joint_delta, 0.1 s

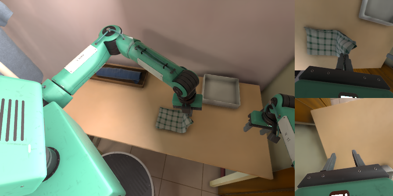R joints 113 39 -125 79 -68 75 -3, 692 -325 83, 0 0 -100, -56 83 -1, 54. L joints 99 12 -91 99 92 -78 121, 536 -91 117, 12 -18 -98, 54 -81 21, 4. Torso joints 487. Base. Camera 211 -235 751, 32 44 -84, 75 -66 -6

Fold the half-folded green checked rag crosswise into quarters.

R499500500500499499500500 L492588506620441568546496 B500500500
